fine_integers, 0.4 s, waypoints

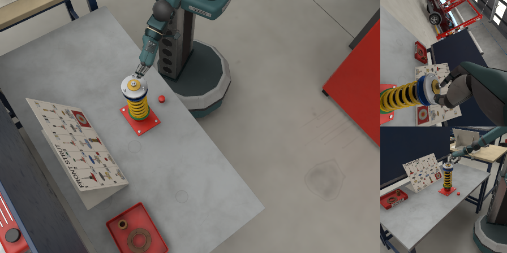R 10 -583 316, -31 -36 -88, 29 -92 27, 12, tips 15 27 123, 15 66 125, 6 43 74. Base. Camera 398 -1130 1372, -11 37 -92, 91 41 6
1039,-58347,31631,27440,3477,-5133,1219,1547,2744,12334,1540,6581,12460,631,4345,7422,0,0,0

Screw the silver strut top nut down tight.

890,-60683,31832,24751,7118,-9489,1917,1517,2294,12411,1469,7089,12556,640,4360,7464,-1,0,-1
